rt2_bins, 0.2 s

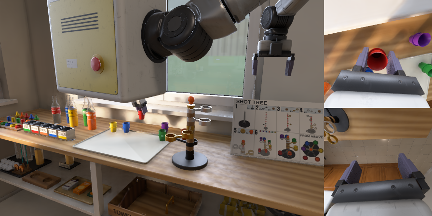R 398 -364 1238, 0 0 -100, 34 -94 0, 94. L 644 447 931, 37 -6 -93, -17 -99 0, 46. Base. Camera -432 -508 1294, 78 58 -23, 59 -81 0

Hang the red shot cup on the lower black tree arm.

0 128 128 128 128 128 128 0 118 91 151 128 129 97 136 128 128 128
